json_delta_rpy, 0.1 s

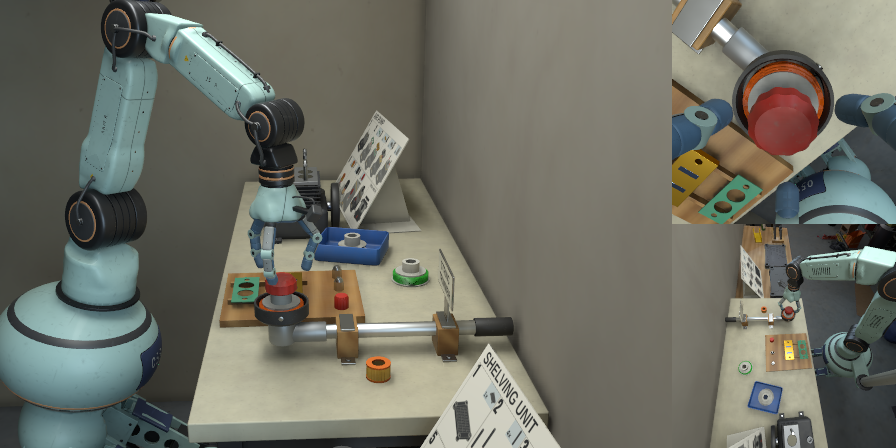R 325 -208 167, 0 0 -100, -96 -29 0, 76, tips 0 -46 146, 42 21 146, -38 25 147. Base. Camera 452 -1462 673, -2 95 -32, 100 2 -1

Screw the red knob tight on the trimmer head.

{"arm": {"position": {"x": -9.5, "y": 5.4, "z": 18.5}, "rotation": {"roll": -1.2, "pitch": -1.9, "yaw": 0.3}, "thumb": {"thumb_x": 0.0, "thumb_y": 1.1, "thumb_z": 1.0}}}
